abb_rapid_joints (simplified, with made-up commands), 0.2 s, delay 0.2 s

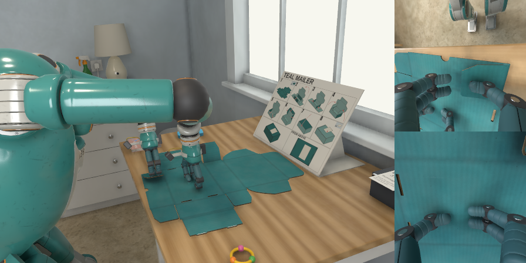R joints 100 39 -94 94 84 -67 -10, 466 -45 0, 1 0 -100, 1 100 0, 26, tips 0 -24 127, 12 20 128, -12 20 128. L joints 68 48 -62 123 68 -74 -12, 354 30 23, -3 -35 -94, 8 93 -35, 28, tips 0 23 129, 12 -22 130, -12 -22 130. Torso joints 434. Base. Camera 179 -933 524, 31 89 -34, 93 -35 -7
T_ROB_R: MoveAbsJ [100.2,38.5,-94.5,94.4,84.1,-67.2,-10.4], v10, fine, tool0;
T_ROB_R: g_MoveTo 26.5;
T_ROB_R: Set_thumb [0.0,-23.5,127.4];
T_ROB_R: Set_index [11.5,20.1,128.2];
T_ROB_R: Set_middle [-11.5,20.0,128.5];
T_ROB_L: MoveAbsJ [67.8,48.4,-62.2,122.8,67.6,-73.8,-11.6], v10, fine, tool0;
T_ROB_L: g_MoveTo 27.9;
T_ROB_L: Set_thumb [0.0,22.8,129.4];
T_ROB_L: Set_index [11.5,-22.1,130.4];
T_ROB_L: Set_middle [-11.5,-22.3,130.4];
Set_torso [433.7];
Set_base [0.0,0.0,0.0];

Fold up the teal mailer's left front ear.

T_ROB_R: MoveAbsJ [99.5,38.0,-94.9,93.5,83.8,-66.7,-10.8], v40, fine, tool0;
T_ROB_R: g_MoveTo 27.8;
T_ROB_R: Set_thumb [0.0,-22.8,129.1];
T_ROB_R: Set_index [11.5,22.1,130.4];
T_ROB_R: Set_middle [-11.5,22.0,130.5];
T_ROB_L: MoveAbsJ [66.9,48.2,-62.8,121.9,66.4,-72.8,-12.4], v30, fine, tool0;
T_ROB_L: g_MoveTo 28.6;
T_ROB_L: Set_thumb [0.0,23.6,129.7];
T_ROB_L: Set_index [11.5,-21.9,130.7];
T_ROB_L: Set_middle [-11.5,-22.2,130.7];
Set_torso [432.9];
Set_base [0.0,-0.1,0.0];
